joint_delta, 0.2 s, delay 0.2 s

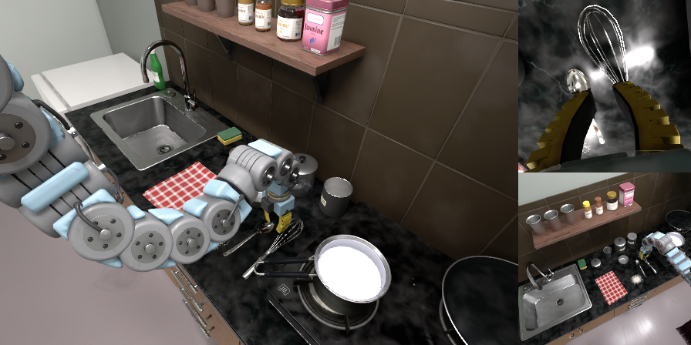R joints -5 4 16 25 32 -36 15, 571 -65 934, 2 -1 -100, -9 -100 1, 25. Torso joints 502. Base. Camera 158 -422 1633, 51 54 -67, 74 -67 2

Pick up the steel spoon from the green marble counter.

R511437491555444531597499
